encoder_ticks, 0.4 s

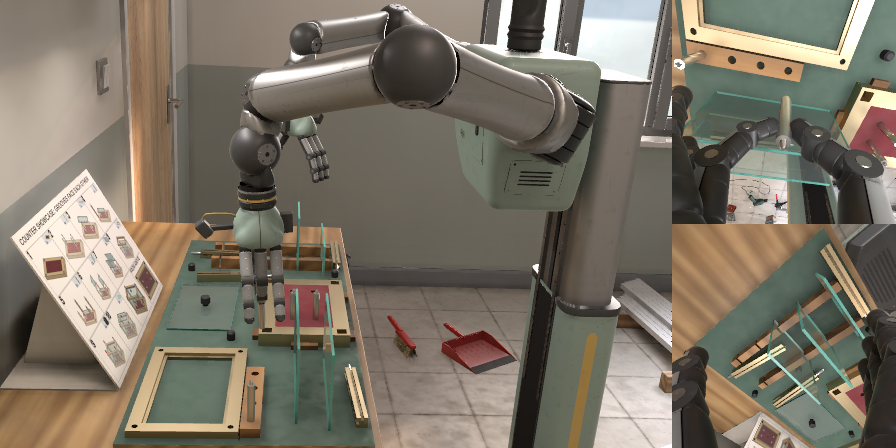R joints 130 64 -130 114 -81 14 -10, 458 -385 221, 0 -1 -100, -82 57 0, 126, tips 0 -75 145, 23 74 147, 0 74 147, -23 74 147. L joints 115 43 -121 104 -73 17 -115, 514 260 181, -5 -1 -100, 12 -99 0, 6, tips 0 13 144, 23 -79 144, 0 -11 146, -23 -84 143. Torso joints 792. Base. Camera 478 1323 656, -7 -95 -32, -100 6 5
3533,2777,573,3343,1123,2206,1934,126,0,-75,145,23,74,147,0,74,147,-23,74,147,3351,2536,671,3233,1213,2236,738,6,0,13,144,23,-79,144,0,-11,146,-23,-84,143,792,0,0,2048

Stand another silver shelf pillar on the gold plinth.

3533,2778,573,3345,1123,2205,1934,126,0,-75,145,23,74,147,0,74,147,-23,74,147,3314,2414,729,3231,1229,2277,937,0,0,-3,137,23,-77,145,0,13,134,-23,-88,140,792,0,0,2048
